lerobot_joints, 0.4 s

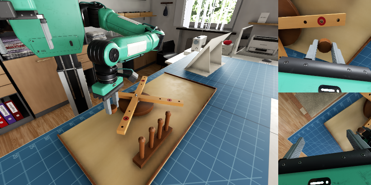R joints 105 23 -86 104 -74 97 -98, 496 -42 343, 0 0 -100, 0 100 0, 110. L joints 72 35 -75 93 -104 94 94, 612 162 121, 0 0 -100, 63 -78 0, 35. Torso joints 769. Base. Camera 1002 101 440, -76 34 -55, 41 91 0
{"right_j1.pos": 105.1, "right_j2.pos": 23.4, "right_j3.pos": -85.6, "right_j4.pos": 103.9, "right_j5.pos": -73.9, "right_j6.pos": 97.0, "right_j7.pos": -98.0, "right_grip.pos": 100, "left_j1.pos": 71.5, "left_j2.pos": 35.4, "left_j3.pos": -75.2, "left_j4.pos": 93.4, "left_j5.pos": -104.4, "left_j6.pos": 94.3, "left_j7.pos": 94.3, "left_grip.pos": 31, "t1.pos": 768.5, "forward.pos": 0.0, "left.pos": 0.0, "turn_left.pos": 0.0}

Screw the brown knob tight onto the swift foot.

{"right_j1.pos": 105.1, "right_j2.pos": 23.5, "right_j3.pos": -85.6, "right_j4.pos": 103.9, "right_j5.pos": -74.0, "right_j6.pos": 97.0, "right_j7.pos": -98.1, "right_grip.pos": 100, "left_j1.pos": 67.7, "left_j2.pos": 48.2, "left_j3.pos": -70.4, "left_j4.pos": 105.6, "left_j5.pos": -102.8, "left_j6.pos": 96.5, "left_j7.pos": 129.6, "left_grip.pos": 27, "t1.pos": 768.5, "forward.pos": 0.0, "left.pos": 0.0, "turn_left.pos": 0.0}
